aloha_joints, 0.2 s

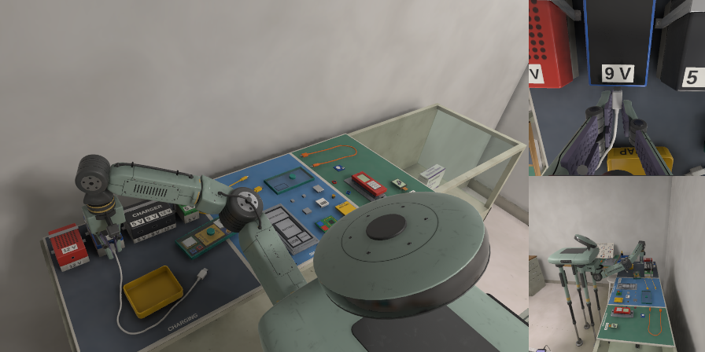R joints 7 113 -77 70 108 -109 68, 708 299 53, 0 0 -100, 2 -100 0, 12. Torso joints 615. Base. Camera -51 387 833, 64 -48 -61, -56 -83 7
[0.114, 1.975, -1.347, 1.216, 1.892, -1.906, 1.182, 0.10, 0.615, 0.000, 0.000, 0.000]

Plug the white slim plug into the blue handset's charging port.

[0.105, 1.974, -1.354, 1.190, 1.874, -1.905, 1.161, 0.00, 0.615, 0.000, 0.000, 0.000]
